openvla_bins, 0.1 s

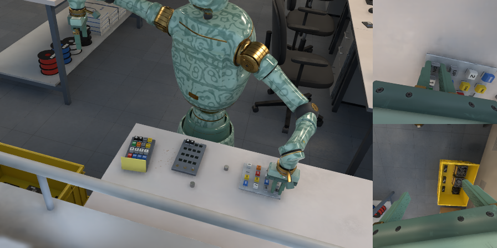R -468 -376 1571, -7 76 65, 1 65 -76, 110. L 349 257 1358, -9 75 65, -96 -24 15, 17. Base. Camera 1817, 7 -76 -65

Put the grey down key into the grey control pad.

128 128 128 128 128 128 255 128 124 126 128 128 128 0 128 128 128
